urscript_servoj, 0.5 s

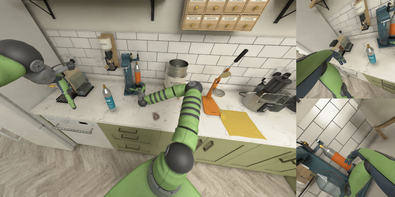R joints 61 56 57 121 4 -79 22, 730 -414 1059, 98 14 -14, 14 -99 0, 106, tips 15 -20 143, 23 102 144, 7 102 144. L joints -43 9 -2 100 -44 60 53, 520 37 1319, 0 0 -100, -100 0 0, 118, tips 15 27 141, 23 -110 144, 6 -110 144. Torso joints 523. Camera 38 -51 1640, 57 -43 -70, -60 -80 0
servoj([1.0669, 0.9839, 0.9966, 2.1057, 0.0709, -1.3753, 0.3796]) # right
rq_move(25) # right
set_thumb([0.015, -0.020, 0.143]) # right
set_index([0.023, 0.102, 0.144]) # right
set_middle([0.007, 0.102, 0.144]) # right
servoj([-0.7539, 0.1551, -0.0419, 1.7457, -0.7622, 1.0421, 0.9283]) # left
rq_move(0) # left
set_thumb([0.015, 0.027, 0.141]) # left
set_index([0.023, -0.110, 0.144]) # left
set_middle([0.006, -0.110, 0.144]) # left
set_torso([0.523])

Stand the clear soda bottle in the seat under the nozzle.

servoj([1.1961, 0.9061, 1.0015, 2.2948, 0.0245, -1.4303, 0.4462]) # right
rq_move(24) # right
set_middle([0.006, 0.101, 0.144]) # right
servoj([-0.7534, 0.1563, -0.0423, 1.7450, -0.7626, 1.0408, 0.9280]) # left
